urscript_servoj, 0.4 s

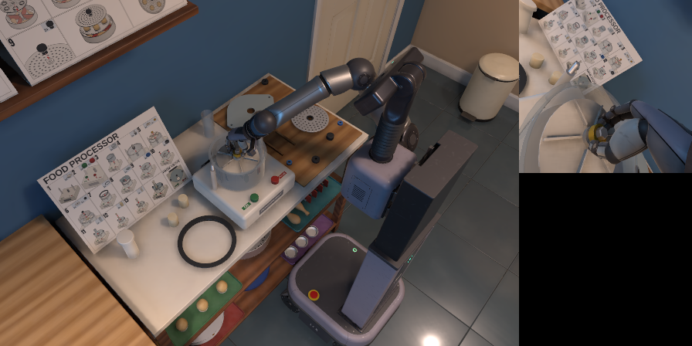R joints 151 -13 55 90 -59 -45 73, 437 204 182, 0 0 -100, 97 25 0, 22, tips 12 21 104, 20 56 105, 5 56 106, -8 36 47. Torso joints 629. Base. Camera -237 811 1257, 42 -44 -80, -72 -69 0
servoj([2.6273, -0.2301, 0.9643, 1.5753, -1.0261, -0.7804, 1.2706])
rq_move(185)
set_thumb([0.012, 0.021, 0.104])
set_index([0.020, 0.056, 0.105])
set_middle([0.005, 0.056, 0.106])
set_ring([-0.008, 0.036, 0.047])
set_torso([0.629])
set_base([0.000, 0.000, 0.0000])

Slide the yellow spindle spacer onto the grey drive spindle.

servoj([2.5857, -0.2132, 0.9893, 1.5898, -1.1058, -0.7997, 1.3231])
rq_move(231)
set_thumb([0.014, 0.038, 0.099])
set_index([0.019, 0.047, 0.103])
set_middle([0.005, 0.048, 0.103])
set_ring([-0.008, 0.035, 0.047])
